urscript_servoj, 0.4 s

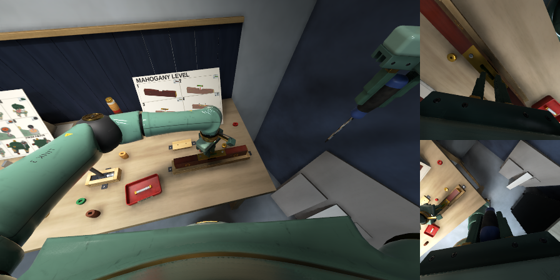R joints 131 77 -101 119 164 -141 -63, 334 -373 432, 0 -2 -100, -30 -95 2, 29. L joints 72 6 -95 80 98 -94 -28, 423 -25 93, 0 -1 -100, -73 68 -1, 20. Torso joints 440. Base. Head -4 54. Camera 108 -5 627, 58 -4 -81, -6 -100 0
servoj([2.2896, 1.3365, -1.7585, 2.0715, 2.8700, -2.4577, -1.1063]) # right
rq_move(187) # right
servoj([1.2523, 0.1010, -1.6605, 1.3887, 1.7174, -1.6452, -0.4934]) # left
rq_move(209) # left
set_torso([0.440])
set_base([0.000, 0.000, 0.0000])
set_head([-0.0631, 0.9497])

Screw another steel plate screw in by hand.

rq_move(255) # right
servoj([1.2963, -0.0071, -1.7185, 1.2630, 1.7672, -1.5932, 0.4289]) # left
set_head([-0.0644, 0.9492])
